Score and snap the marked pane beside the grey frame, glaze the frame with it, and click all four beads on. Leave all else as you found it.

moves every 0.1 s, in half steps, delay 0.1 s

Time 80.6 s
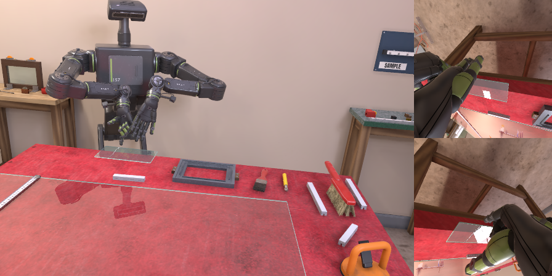C521 R411640609484523404547587513063t515493624i515598626m506544575r490540566l479539559e356590606 L451629611528534410559420488029t555396574i527357596m504347602r483355597l462379587e518599674

R519496494515516472500 L520480509519452536500
R519496494515516472500 L520480509517452536500r498499499l499500500
R518496496515516472500l500501501 L520482509517452536500r497498498l500500499
R516494495514516474500 L525484509517450536500r498498497
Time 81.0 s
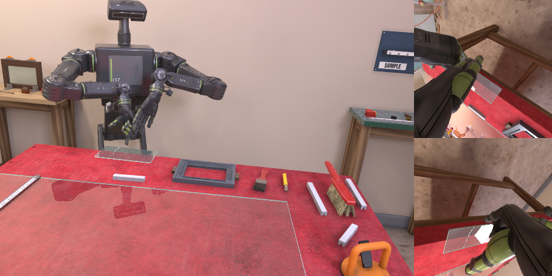C521 R415640608478540411568572515063t515493624i515598626m506544575r490540567l478539560e350594606 L457626614546559433582442505029t555396574i527357596m505348603r483356598l459377585e519598675

R516496495516516475500 L525484509515450535500r500499499l501500500
R517496493517516473500 L527484508514450533500
R516496495515516472500e482510504 L529484509514448533500
R515496494514518474500 L529484509512448532500
